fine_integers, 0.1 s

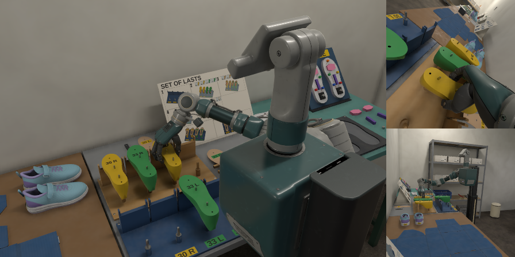R 607 -37 95, 0 -1 -100, 12 99 -1, 49, tips 15 14 124, 24 76 125, 6 79 125, -10 40 61, -21 39 56. Base. Camera -324 462 880, 71 -46 -53, -56 -83 -3
60704,-3669,9456,-1882,-31357,165,4872,1530,1383,12447,2430,7617,12546,607,7892,12501,-965,4040,6131,-2086,3938,5553,0,0,0

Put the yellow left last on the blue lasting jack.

60740,-3659,9455,-1887,-31366,150,3379,1826,5439,11235,2203,5451,12036,531,5829,11892,-965,4040,5831,-2086,4038,5353,1,-11,0
